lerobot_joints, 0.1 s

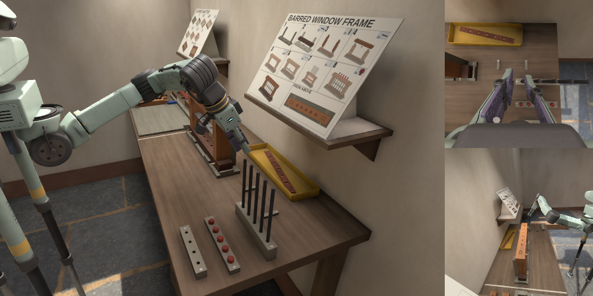R joints -18 110 73 95 -82 -99 -77, 752 -267 266, 50 1 -87, 1 -100 -1, 22. Torso joints 608. Base. Camera 444 -871 622, 33 81 -48, 93 -38 0
{"j1.pos": -17.8, "j2.pos": 109.9, "j3.pos": 73.0, "j4.pos": 95.0, "j5.pos": -82.0, "j6.pos": -99.4, "j7.pos": -77.1, "grip.pos": 18, "t1.pos": 608.2, "forward.pos": 0.0, "left.pos": 0.0, "turn_left.pos": 0.0}

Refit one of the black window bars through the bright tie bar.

{"j1.pos": -16.4, "j2.pos": 109.2, "j3.pos": 74.0, "j4.pos": 94.6, "j5.pos": -80.7, "j6.pos": -98.5, "j7.pos": -77.5, "grip.pos": 18, "t1.pos": 608.3, "forward.pos": 0.0, "left.pos": 0.0, "turn_left.pos": 0.0}
